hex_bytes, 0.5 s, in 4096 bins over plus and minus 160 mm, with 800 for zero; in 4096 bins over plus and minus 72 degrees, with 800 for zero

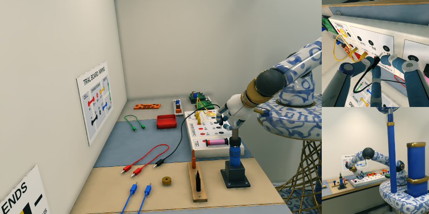R 203 345 844, -36 67 65, -65 32 -69, 14, tips 0 -12 149, 17 10 147, -10 9 149. Base. Camera 1234, -3 31 95, 100 8 0

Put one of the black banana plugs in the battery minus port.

8728158047ED7FA814FEF800800800800800800800800800800800800
